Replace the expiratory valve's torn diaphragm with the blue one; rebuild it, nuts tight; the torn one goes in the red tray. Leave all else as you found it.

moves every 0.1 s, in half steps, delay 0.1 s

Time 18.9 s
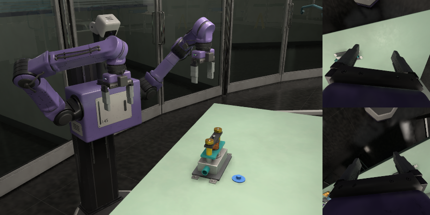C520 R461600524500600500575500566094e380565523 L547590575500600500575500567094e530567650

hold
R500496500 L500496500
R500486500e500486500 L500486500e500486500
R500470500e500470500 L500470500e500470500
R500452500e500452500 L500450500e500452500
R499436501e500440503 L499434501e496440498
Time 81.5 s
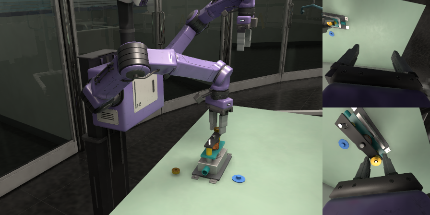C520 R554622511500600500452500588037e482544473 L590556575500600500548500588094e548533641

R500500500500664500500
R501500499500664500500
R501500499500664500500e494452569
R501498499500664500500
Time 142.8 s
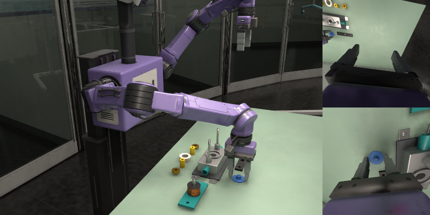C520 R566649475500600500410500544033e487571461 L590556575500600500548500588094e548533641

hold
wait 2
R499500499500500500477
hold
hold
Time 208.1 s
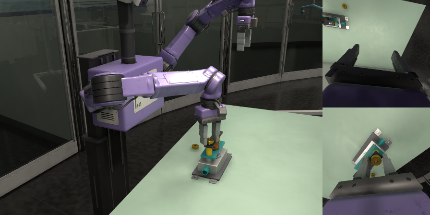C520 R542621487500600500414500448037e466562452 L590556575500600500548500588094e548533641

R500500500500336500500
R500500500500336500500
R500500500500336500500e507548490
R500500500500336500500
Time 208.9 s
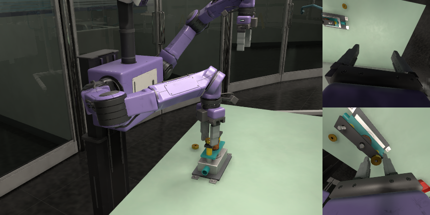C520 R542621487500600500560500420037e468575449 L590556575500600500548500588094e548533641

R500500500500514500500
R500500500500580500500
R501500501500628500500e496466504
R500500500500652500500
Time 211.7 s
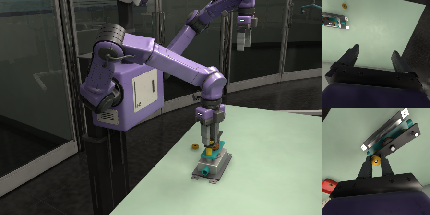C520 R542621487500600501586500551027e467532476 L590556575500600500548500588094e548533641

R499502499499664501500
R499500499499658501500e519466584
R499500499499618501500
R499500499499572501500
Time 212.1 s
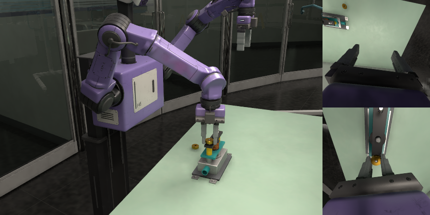C520 R542621487500600501596500471027e469525488 L590556575500600500548500588094e548533641

hold
hold
R499500499500504500500
hold
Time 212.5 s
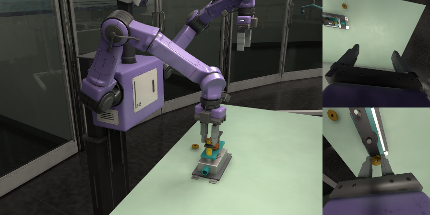C520 R542621487500600500582500443027e470524493 L590556575500600500548500588094e548533641

R500500500500494500510
R500500500500454500500
R500500500500408500500e489518450
R500500500500368500500
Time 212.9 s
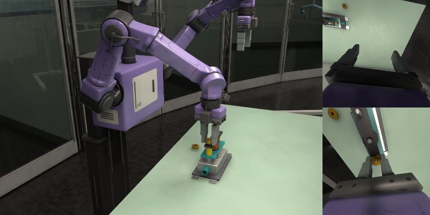C520 R542621487500600500586500450027e470524492 L590556575500600500548500588094e548533641

R500500500500348500500e481538416
R500500500500340500500
R500500500501338499500
R501500499501336499500e486552417
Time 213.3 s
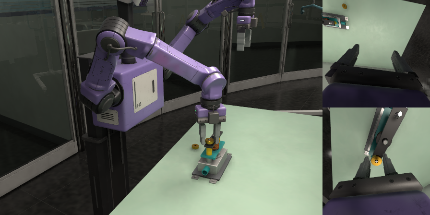C520 R542622487500600500597500522037e468528482 L590556575500600500548500588094e548533641

R500500500500336500500
R500500500500336500500e491560426
R499500499499336499500
R500500500500336500500
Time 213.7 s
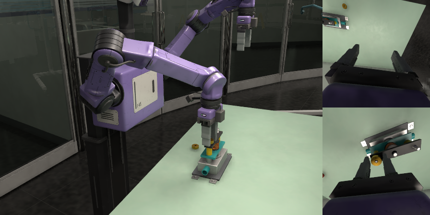C520 R542622487500600500549500587037e466536470 L590556575500600500548500588094e548533641

R500500497500336500500e496560446
R501500499500336500500
R500500500500336500500
R500500500500336500500e500558459
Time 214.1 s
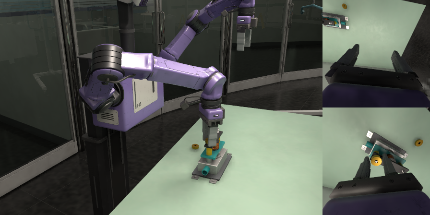C520 R542622487500600500467500595037e465545462 L590556575500600500548500588094e548533641

R500498500500336500500
R500498500500336500500
R500500500500336500500e504556472
R500500500500336500500
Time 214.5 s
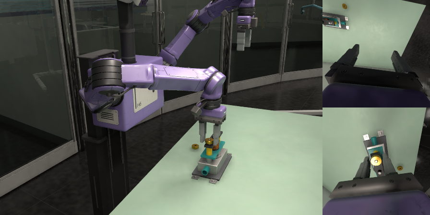C520 R542621487500600500408500539037e466553456 L590556575500600500548500588094e548533641

R499500499500336500500
R499500499501336499500e502550479
R499500499501336499500
R500500500501336499500e506552483
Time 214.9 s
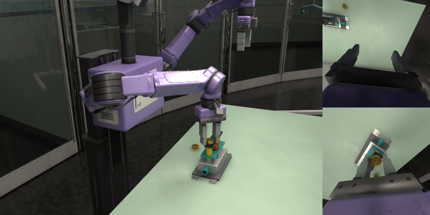C520 R542621487500600500409500458037e466560453 L590556575500600500548500588094e548533641

R500500500500336500500
R500500500499336499500
R500500500499336499500e507546490
R500500500500336500500
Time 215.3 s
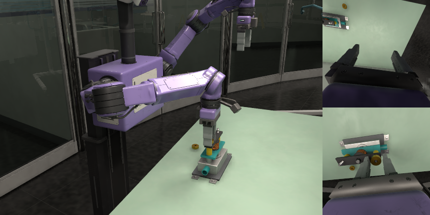C520 R542622487500600500471500404037e467567451 L590556575500600500548500588094e548533641

R500500500500336500500
R500500500500336500500e507548493
R500500500500344500500
R500500500500382500500
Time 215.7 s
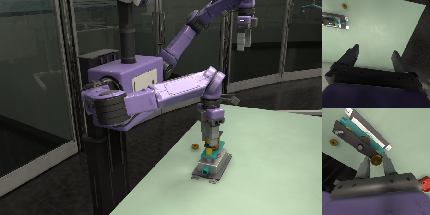C520 R542621487500600500551500414037e468573449 L590556575500600500548500588094e548533641

R500500500500436500486
R500500500500514500500
R500500500500580500500e496480501
R500500500500628500500
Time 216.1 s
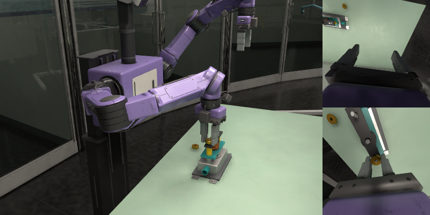C520 R542622487500600500575500434029e468577449 L590556575500600500548500588094e548533641

R500500500500650500500
R500500500500660500500e493458507
R500500500500662500500
R501500499500664500500
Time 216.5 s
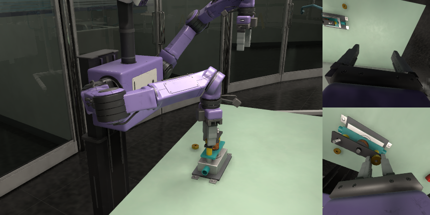C520 R542622487500600500512500401029e467572450 L590556575500600500548500588094e548533641

R501500499500666500500e494456511
R501500499500666500500
R501500499500666500500
R500500497500664500500e495454515
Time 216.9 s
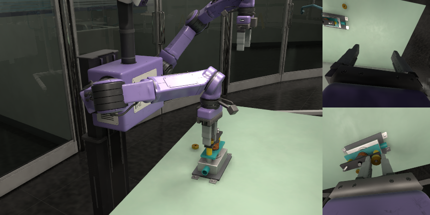C520 R542622487500600500434500425029e466565451 L590556576500600500548500588094e548533641

R500500497500664500500
R500500497500664500500e497456517
R500500497500664500500
R500500497500664500500
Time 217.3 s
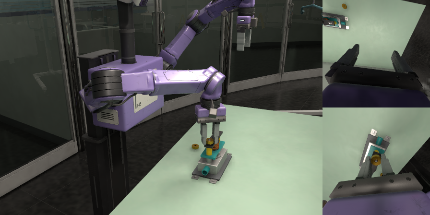C520 R542622487500600500400500499029e466558454 L590556576500600500548500588094e548533641

R500500497500666500500e498450527
R499500499500666500500
R499500499501666501500
R499500499501664501500e500446538
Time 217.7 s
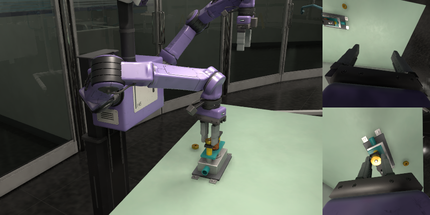C520 R542622487500600500432500574029e465551457 L590556576500600500548500588094e548533641

R499500499501664501500
R499500499501664501500e503446547
R499500499500664503500
R499500499500664503500e505444558
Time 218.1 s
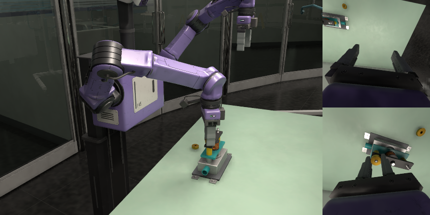C520 R542622487500600500509500600029e465543463 L590556575500600500548500588094e548533641

R499502499499666501500
R499502499499666501500e508446567
R499502499499666501500
R499502499499664501500
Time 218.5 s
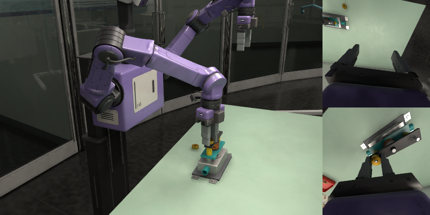C520 R542622487500600500580500559029e466534472 L590556575500600500548500588094e548533641

R499502499499664501500e514454583
R499502499499664501500
R499502499499656501500
R499500499499618501500
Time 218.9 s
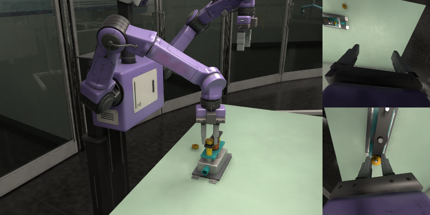C520 R542622487500600500598500480029e468527484 L590556575500600500548500588094e548533641

hold
hold
R500500500500512500500
hold
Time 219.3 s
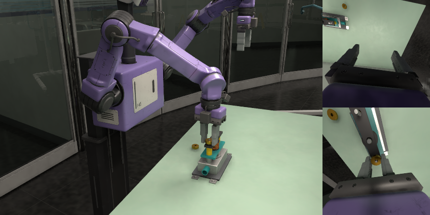C520 R542622487500600500582500443029e470524493 L590556575500600500548500588094e548533641

hold
hold
R500500500500454500510e493510466
R500500500500406500508
R500500500500364500500
